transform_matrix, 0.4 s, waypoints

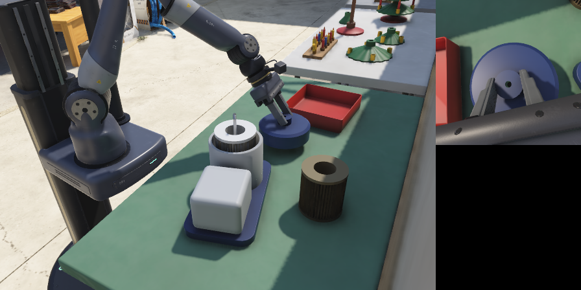R 476 343 93, 55 11 -83, 18 -98 -1, 37. Camera 903 -472 605, -54 64 -55, 79 61 -6
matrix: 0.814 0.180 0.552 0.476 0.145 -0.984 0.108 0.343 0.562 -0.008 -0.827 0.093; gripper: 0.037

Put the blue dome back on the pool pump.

matrix: 0.825 0.099 0.556 0.472 0.078 -0.995 0.061 0.283 0.559 -0.007 -0.829 0.226; gripper: 0.027
